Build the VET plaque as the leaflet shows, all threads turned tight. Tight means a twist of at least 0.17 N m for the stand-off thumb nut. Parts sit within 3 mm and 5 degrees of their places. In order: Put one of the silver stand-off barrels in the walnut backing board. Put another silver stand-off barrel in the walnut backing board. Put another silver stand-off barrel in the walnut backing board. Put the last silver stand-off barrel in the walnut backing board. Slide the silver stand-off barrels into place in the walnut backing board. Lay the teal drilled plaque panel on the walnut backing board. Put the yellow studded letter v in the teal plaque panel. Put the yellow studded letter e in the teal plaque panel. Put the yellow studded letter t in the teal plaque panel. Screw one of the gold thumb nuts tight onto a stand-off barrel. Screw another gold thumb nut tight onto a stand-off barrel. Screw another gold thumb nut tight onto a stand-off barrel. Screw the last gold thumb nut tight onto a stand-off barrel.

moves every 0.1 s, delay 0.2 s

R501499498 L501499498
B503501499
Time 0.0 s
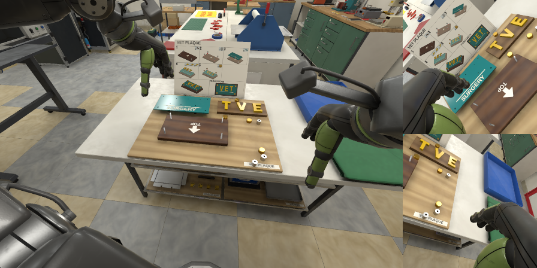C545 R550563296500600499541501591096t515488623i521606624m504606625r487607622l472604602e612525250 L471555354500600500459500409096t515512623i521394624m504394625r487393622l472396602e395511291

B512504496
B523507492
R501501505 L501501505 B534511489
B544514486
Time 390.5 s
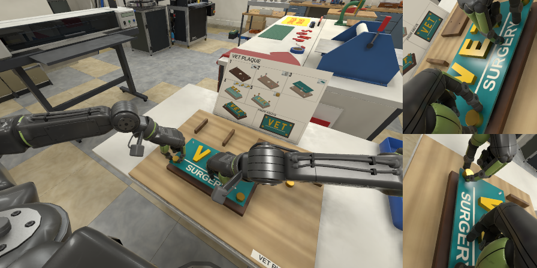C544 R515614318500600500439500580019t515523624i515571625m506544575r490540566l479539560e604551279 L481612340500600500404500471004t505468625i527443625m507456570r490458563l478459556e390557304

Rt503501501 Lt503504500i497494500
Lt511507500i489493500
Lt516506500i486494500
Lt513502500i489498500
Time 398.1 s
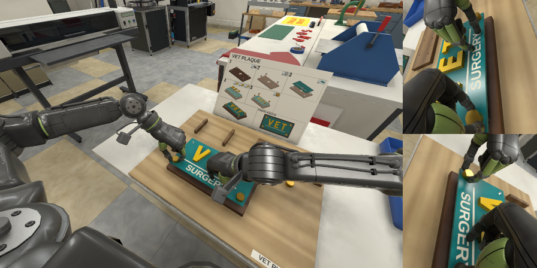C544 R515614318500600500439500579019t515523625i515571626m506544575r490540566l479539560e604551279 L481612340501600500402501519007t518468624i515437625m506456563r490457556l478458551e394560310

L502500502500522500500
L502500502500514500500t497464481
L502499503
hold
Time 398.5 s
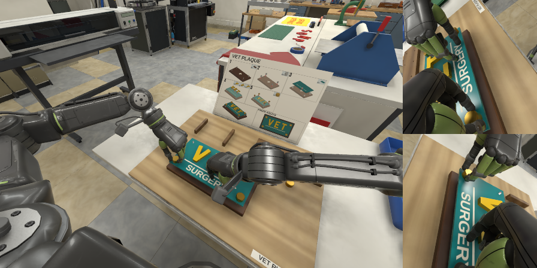C544 R515614318500600500439500580019t515523624i515571625m506544575r490540566l479539560e604551279 L481612340501600500412501547006t520467623i515438624m506456563r490457556l478458551e398563315

hold
L503499504500507500500t495465482
L503499505500513500500
L504499505501509500500
L504499506
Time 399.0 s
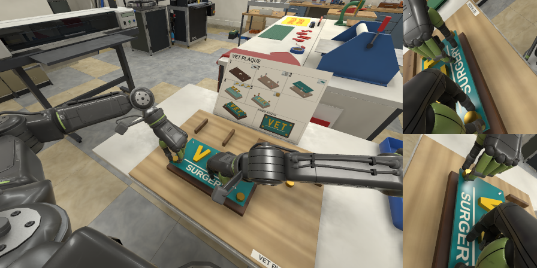C545 R513615313500600500440500580019t515523624i515571625m506544575r490540566l479539560e601552274 L478614335500600499415501553005t520466623i516439624m506456563r490457556l478458551e398565312

hold
Rt504500501i501500500 Lt501467483i506531482
Ri501499500 L504499508t501473486i506527484m500499500
R502515498 L504492507t499483492i503517491m500500502r500501502l500501501
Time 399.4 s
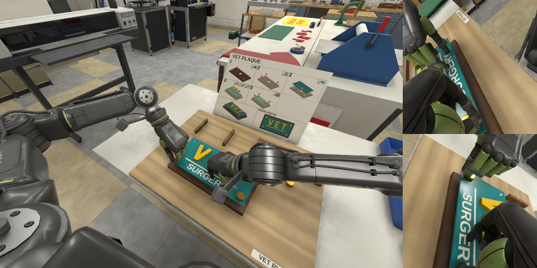C545 R513615313500600501440500580019t514524624i515572625m506544575r490540566l479539560e602553274 L478613335500600499420500560000t519457620i517448621m506456563r490457556l478458551e400565313

Rt504499501 L504485507501498499500t496505501i499498500m500500504r500501503l501501503
Rt505498501 L504485507501493499500t495520504i498484503m500501509r500502508l501502507
Ri500499500 L502487506501487500500t495521504i497482503m500501508r500501505l500501504
L500496501500484500500i499485503
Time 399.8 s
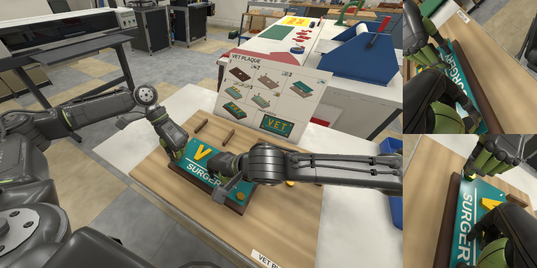C545 R513615313500600500440500580019t514524624i515571625m506544575r490540566l479539560e601552274 L479611335500600499420501559000t520456620i517446623m506456565r490458558l478459552e400565313

R502515497 L499498500501482500500m500500502r500500502l500500502
L499498500501482500500i500499500m500500502
Ri500499500 L500499501500483499500r500500502
L501499501500483499500r500500502l500500501
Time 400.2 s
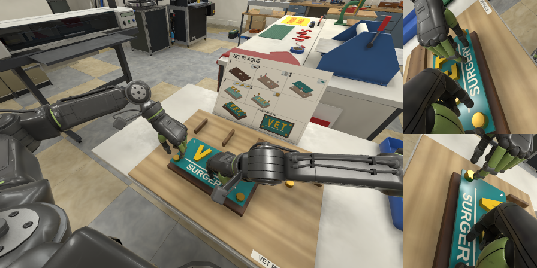C544 R515614318500600500439500579019t514523624i515571625m506544575r490540566l479539560e603551279 L481607341500600500408500539019t515476624i515429626m506457573r490459563l478460557e398561314

L500499501501482500500
L500499501501482500500
Rt505499501i499499500 L500499501500482500500l501501501
L501499501500483500500
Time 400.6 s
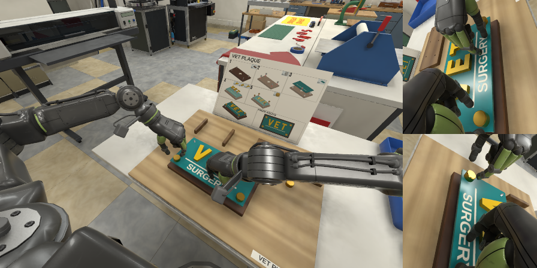C544 R515614318500600500439500579019t514523624i515571625m506544575r490540566l479539560e603551279 L481607342501600501401501513020t515477624i515429626m506457574r490460566l478460559e393559309

L501499501500483500500
L500499501500482499500
L500499501500483499500
L501499500500490500500
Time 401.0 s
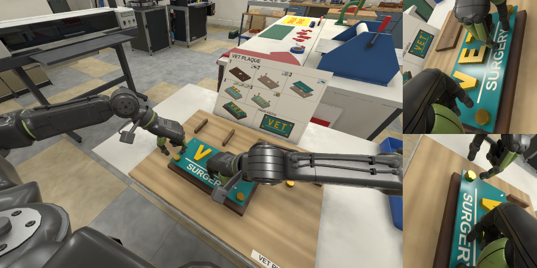C544 R515614318500600500439500579019t514523624i515571625m506544575r490540566l479539560e604551279 L480606343501600501401501486020t515477624i515429626m506457574r490460566l479461560e391558306

Rt506499501
hold
hold
Ri500500501
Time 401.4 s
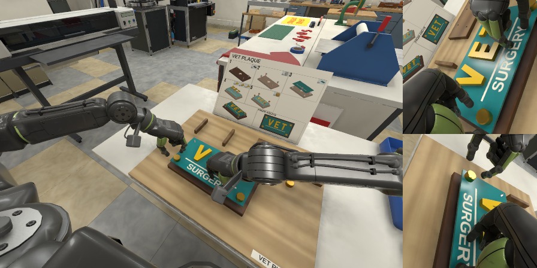C544 R515614318500600500439500579019t514523624i515570625m506544574r490540566l479539560e604551279 L480606343501600501404501471020t515477624i515429626m506457574r490460566l479461560e389557304

hold
L502501500
Rt506499501
Rt507499501
hold
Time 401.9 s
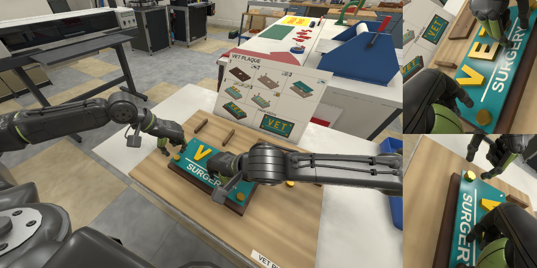C544 R515614318500600501439500579019t514523624i515570626m506544574r490540566l479539560e604551279 L481607343501600501404501471020t515477624i515429626m506457574r490460566l479461560e390557304

Ri501501500
L501500500
Ri500502499 L503505498500499501500
L504510497
L503512498
L501511499
R501514497i500500501 L501506499
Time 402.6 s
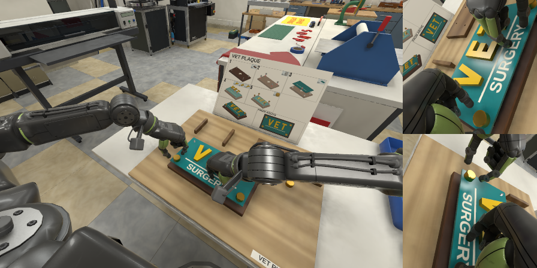C544 R515614318500600500439500579019t515524624i515571625m506544575r490540566l479539560e603551279 L482609342500600501405501470020t515477624i515429626m506457574r490460566l479461560e390558305

hold
hold
R502514496i499500500
Rt505499500 L500500500t500495500i500505500
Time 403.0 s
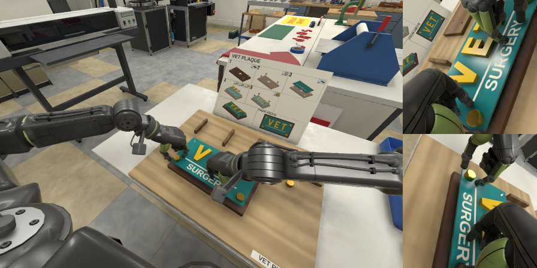C544 R515614318501600500439501579019t515523624i515571625m506544575r490540566l479539560e603551279 L482612342500600501404501470020t515477624i515429626m506457574r490460566l479461560e390558305

hold
Lt500495500i500506500
L500499500t500496500i500506500
Ri500501501 Lt500496500i500503500
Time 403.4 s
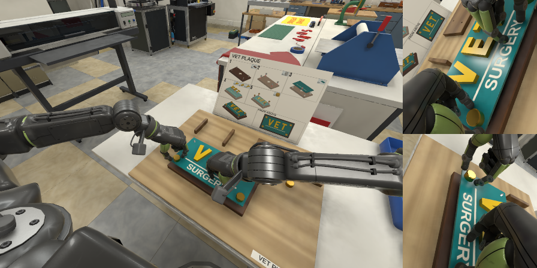C544 R515614318500600500439500579019t515523624i515570625m506544575r490540566l479539560e604551279 L482612342500600501404501470015t515474624i515432626m506457574r490460566l479461560e390558305

Rt506499501 Lt500500499
Lt502485495i503518494m500500498r500500499l500499499
Lt503470488i506532486m500500497r500500497l500500497
Lt505460481i508541477m500500497
Rt506500501 Lt505461481m500500497r500500497l501500497
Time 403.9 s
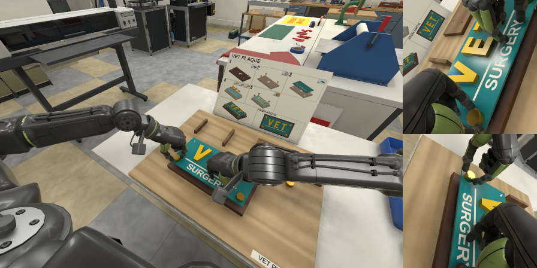C544 R515614318500600501439499579019t515523624i515570625m506544574r490540566l479539560e604551279 L482612342500600501404501470009t515470624i515436626m507457573r490460566l479461559e390558305

Lm500500497r500500497l501499497
Lm500500497
Li508540477m500500497r500500497l500500498
Rt506500501 Lm500500497r500500497l500500498
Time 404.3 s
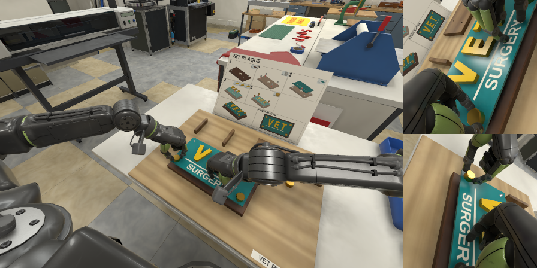C544 R515614318500600501439499579019t515523624i515570626m506544574r490540566l479539560e604551279 L481612342500600501404501470008t515469624i515436625m507456569r490460562l479460555e390558305

Ri500502500
Lm500500497r500499497l500499498
hold
hold
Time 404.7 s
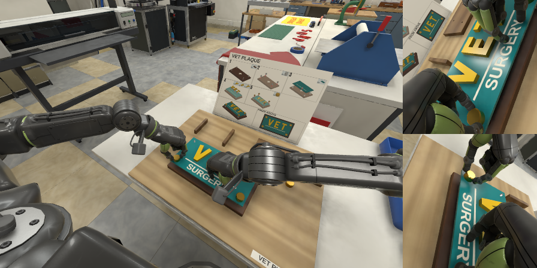C544 R515614318500600500439500579019t515523624i515571625m506544574r490540566l479539560e604551279 L481612342500600501405501470008t515469624i515436625m507456566r491460559l479460553e390558305

Lm500499498r499499499l500499499
hold
Rt505499501
Ri499501500 Lr500498499
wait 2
Rt506498501 L501499499499513500500e503498505
Ri500500501 L501500499499526501500
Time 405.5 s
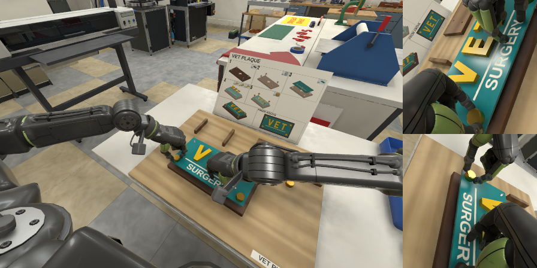C544 R515614318500600500439500579019t515524624i515571625m506544575r490540566l479539560e604551279 L481612342500600501405501470008t515469624i515436625m507455563r490457556l478459551e390558305

L501500499500530501500
L500500499500528500500
L500500499500518500500
Lt499462481
